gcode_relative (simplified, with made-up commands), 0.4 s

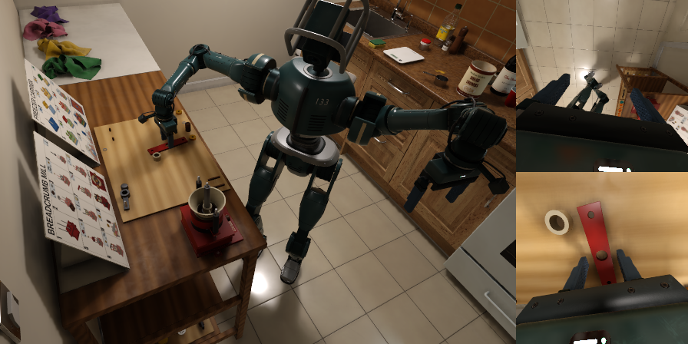R 260 -493 38, 0 0 -100, -43 -90 0, 52. L 438 432 433, 0 1 -100, 72 -69 0, 110. Base. Camera 1095 266 989, -66 -27 -71, -47 88 10

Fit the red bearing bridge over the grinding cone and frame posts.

T1 G91 G1 X-0.2 Y-0.3 Z-12.7
